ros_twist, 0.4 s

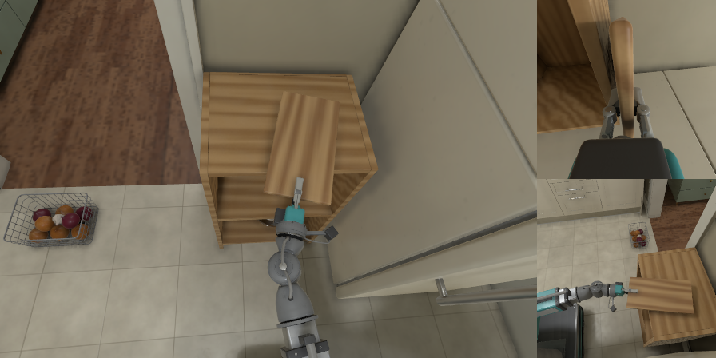R 74 -702 824, -25 -96 9, 2 9 100, 12. Camera 222 -422 1421, -12 -44 -89, -99 7 9

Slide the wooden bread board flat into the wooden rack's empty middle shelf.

twist: {linear: {x: 0.080, y: 0.139, z: -0.001}, angular: {x: 0.01, y: -0.02, z: -0.54}}
gripper: {position: 0.000}
